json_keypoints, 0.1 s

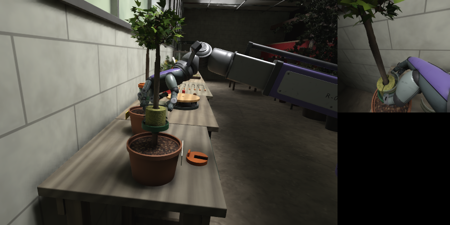R 684 121 1045, -14 70 -71, 98 18 -1, 54, tips 15 10 123, 24 81 123, 6 77 123, -8 29 64, -17 31 57. Base. Camera 507 596 1180, 27 -92 -29, -95 -30 5
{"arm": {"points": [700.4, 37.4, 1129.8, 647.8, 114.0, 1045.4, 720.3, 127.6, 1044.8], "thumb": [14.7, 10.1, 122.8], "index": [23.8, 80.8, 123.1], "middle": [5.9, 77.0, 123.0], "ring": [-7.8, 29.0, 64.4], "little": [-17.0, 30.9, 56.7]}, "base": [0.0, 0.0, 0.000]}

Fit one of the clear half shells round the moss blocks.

{"arm": {"points": [700.0, 39.1, 1130.3, 655.0, 114.3, 1043.1, 713.3, 125.1, 1042.5], "thumb": [15.4, 22.1, 120.8], "index": [22.9, 71.1, 122.5], "middle": [5.9, 70.1, 121.6], "ring": [-8.1, 28.9, 63.4], "little": [-16.4, 30.4, 58.2]}, "base": [0.2, 0.1, 0.000]}
